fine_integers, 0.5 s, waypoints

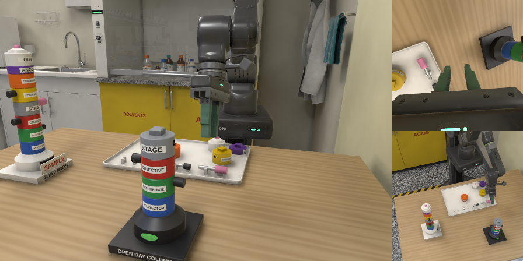R 658 -104 144, 29 0 -96, 88 -40 26, 27. Base. Camera 1275 -80 331, -95 -8 -28, -9 100 1
65842,-10435,14388,24760,16168,3596,2651,0,0,0

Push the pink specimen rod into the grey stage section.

56875,-6278,5730,21086,16966,1823,2651,-11,-10,0
